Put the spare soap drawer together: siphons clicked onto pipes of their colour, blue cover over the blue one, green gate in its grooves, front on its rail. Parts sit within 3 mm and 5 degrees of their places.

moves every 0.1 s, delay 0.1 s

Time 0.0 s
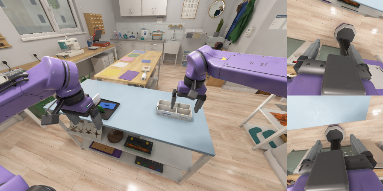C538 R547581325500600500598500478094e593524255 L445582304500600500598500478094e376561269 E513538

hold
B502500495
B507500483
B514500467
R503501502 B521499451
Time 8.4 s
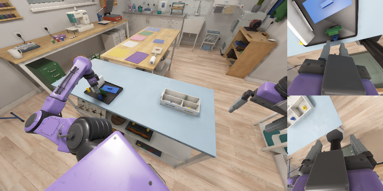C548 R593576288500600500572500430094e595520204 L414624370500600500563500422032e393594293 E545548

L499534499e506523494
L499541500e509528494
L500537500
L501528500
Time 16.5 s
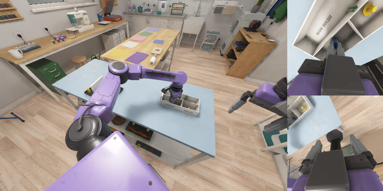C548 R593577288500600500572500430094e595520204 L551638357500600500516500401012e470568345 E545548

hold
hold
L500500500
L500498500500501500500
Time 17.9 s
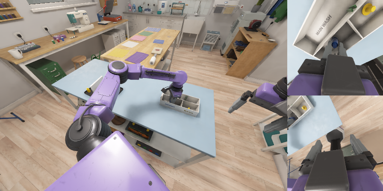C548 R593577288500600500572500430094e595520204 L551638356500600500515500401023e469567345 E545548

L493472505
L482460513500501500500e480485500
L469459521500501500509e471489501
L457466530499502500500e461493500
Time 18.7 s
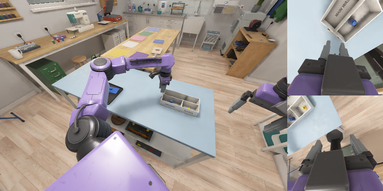C548 R593577288500600500572500430094e595520204 L530620371501600500512500401032e452563345 E545548

L439499533500503500500
L438500531500503501500
L437501530500503501500
L437500527500503501500
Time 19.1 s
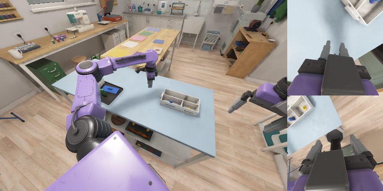C548 R593577288500600500572500430094e595520204 L506620383501600500507500400032e434566340 E545548

L435500525500503501500
L435500523500503500500
L434500521500503500500
L433500519
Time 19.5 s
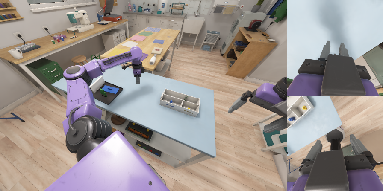C548 R593577288500600500572500430094e595520204 L483620392501600499504499400032e421569335 E545548

L433500517501502501500
L432500515501503501500
L432500512500503501500
L431500509500503501500
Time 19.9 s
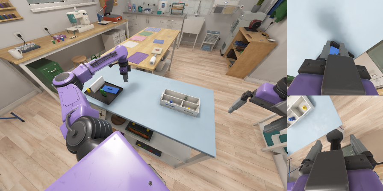C548 R593577288500600500572500430094e595520204 L462620396501600500501500400032e414573329 E545548

L431500507500503500500e479509481
L431500504500503500500e480507480
L431500502500503501500
L431500499500503501500
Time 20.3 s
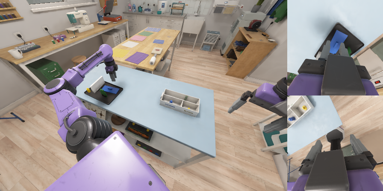C548 R593577288500600500572500430094e595520204 L435620399501600500497500400032e405577321 E545548

L431499497
L431500494500502500500
L431501492500503500500
L432503489500503501500
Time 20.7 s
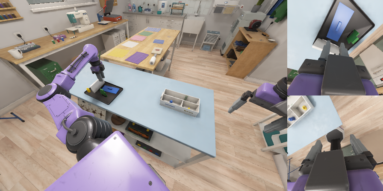C548 R593577288500600500572500430094e595520204 L414620397501600500494500400032e402579316 E545548

L433507487500503501500
L437516486500503501500
L443525486
L458532489
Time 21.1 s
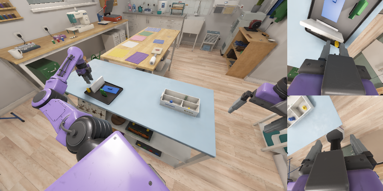C548 R593577288500600500572500430094e595520204 L391624393501600500490500400032e399582311 E545548

L475532493501501501500
L489522497
L497511499
L500502500500500500500
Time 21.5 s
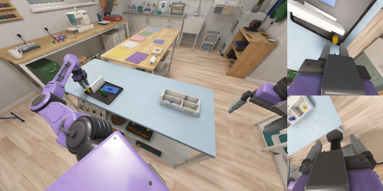C548 R593577288500600500572500430094e595520204 L382634390500600500489500401032e397585308 E545548

L501500500
hold
L500498500
L500489500
L500478500
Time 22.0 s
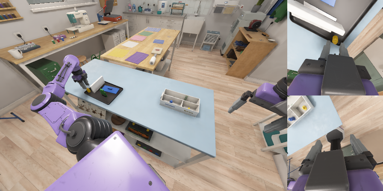C548 R593577288500600500572500430094e595520204 L382634390500600500489500401032e397585308 E545548

L500467499
L500464499e502495505
L501486500
L501513500
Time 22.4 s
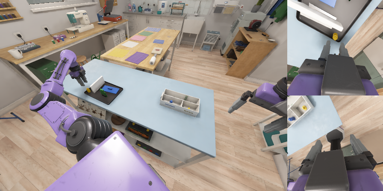C548 R593577288500600500572500430094e595520204 L382624390500600500489500401032e397583309 E545548

L501536500
L500542500
L500537499
L500528499
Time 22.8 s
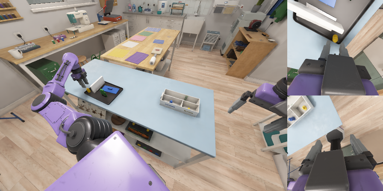C548 R593577288500600500572500430094e595520204 L382632390500600500489500401032e398585308 E545548

L501516499
L500507500
hold
L500500500500500500468
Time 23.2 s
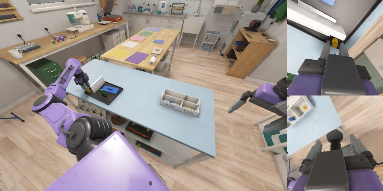C548 R593577288500600500572500430094e595520204 L382640390500600500489500401032e397586308 E545548

hold
hold
hold
hold
hold
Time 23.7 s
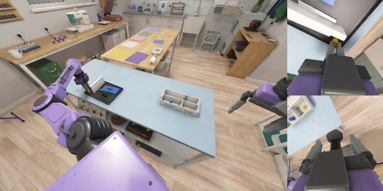C548 R593577288500600500572500430094e595520204 L382640390500600500489500401011e398586308 E545548

L500486500
L500471500
L503453501
L508444502e503491507
L523448506e505490512
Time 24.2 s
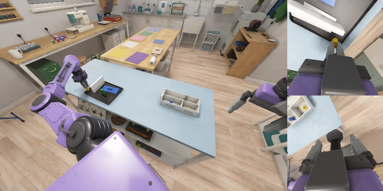C548 R593577288500600500572500430094e596520204 L383629390500600500489500401011e398583308 E545548

L539459511e507490513
L553476515e508490514
L561489516e509490516
L565497515
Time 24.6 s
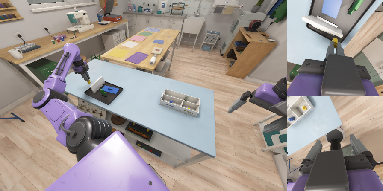C548 R593577288500600500572500430094e596520204 L394616394500600500489500401011e399581312 E545548

L567500513
L567500511
L567500509
L567499507
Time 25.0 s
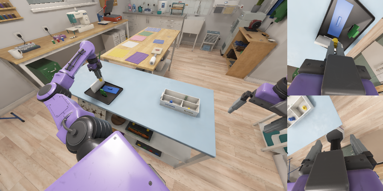C548 R593577288500600500572500430094e595520204 L416616399500600500489500401011e403578318 E545548

L567500506
L567500503
L567500501
L568499499
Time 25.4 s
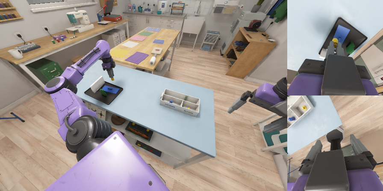C548 R593577288500600500572500430094e595520204 L440616401500600500489500401011e409575325 E545548

L568499497
L568499495
L567500493
L567500490
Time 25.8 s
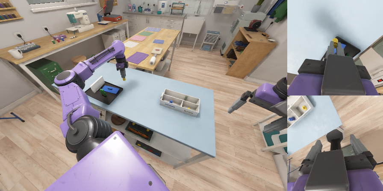C548 R593577288500600500572500430094e595520204 L463616401500600500489500401011e417571332 E545548

L566500488
L565500485
L565499484e533495515
L564499481
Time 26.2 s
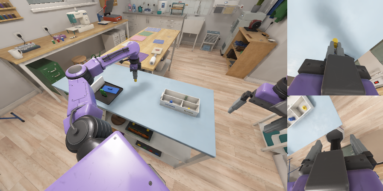C548 R593577288500600500572500430094e595520204 L489616396500600500489500401011e431567339 E545548

L564500479
L564499477
L563500475
L562499472
